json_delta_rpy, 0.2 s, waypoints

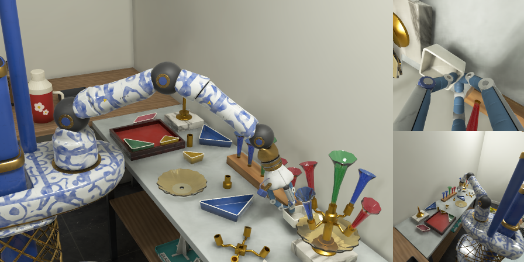R 571 -471 55, 30 -31 -90, 19 94 -26, 0, tips 0 -10 146, 5 4 146, -4 4 145. Base. Camera -285 -1325 893, 46 77 -45, 87 -50 3

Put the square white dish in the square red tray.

{"arm": {"position": {"x": -30.1, "y": 20.6, "z": 26.7}, "rotation": {"roll": 0.3, "pitch": 0.4, "yaw": 0.3}, "grip": 0.23, "thumb": {"thumb_x": 0.0, "thumb_y": 26.2, "thumb_z": -18.0}, "index": {"index_x": -31.2, "index_y": -18.3, "index_z": -28.7}, "middle": {"middle_x": 28.6, "middle_y": -18.1, "middle_z": -28.6}}, "base": {"forward": -0.2, "left": -0.1, "turn_left": 0.0}}
